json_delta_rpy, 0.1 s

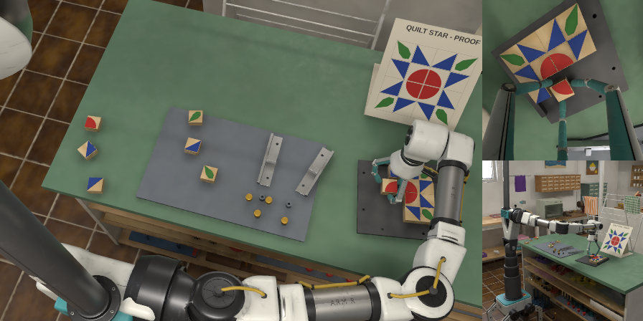R 519 -552 30, 0 0 -100, -63 77 0, 47, tips 0 -31 199, 24 13 199, -27 16 200. Base. Camera -72 -283 1333, 39 10 -91, 25 -97 0

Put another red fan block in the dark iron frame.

{"arm": {"position": {"x": 0.5, "y": -0.1, "z": 1.0}, "rotation": {"roll": -3.0, "pitch": -2.4, "yaw": -0.2}, "grip": 0.28}}
